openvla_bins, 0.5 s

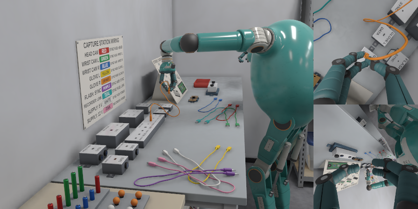R 607 -297 2279, -42 80 -42, 61 -8 -78, 25, tips 0 -22 129, 12 20 130, -12 21 130. L 64 -87 1827, 5 100 -2, -93 4 -36, 0, tips 0 7 144, 12 -10 147, -12 1 145. Base. Camera 1275, -3 -97 -24

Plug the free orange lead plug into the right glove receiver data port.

128 128 128 128 128 128 52 128 128 128 128 128 128 128 128 128 119 153 159 127 145 131 1 128 128 128 128 128 128 128 128 128 128 128 128
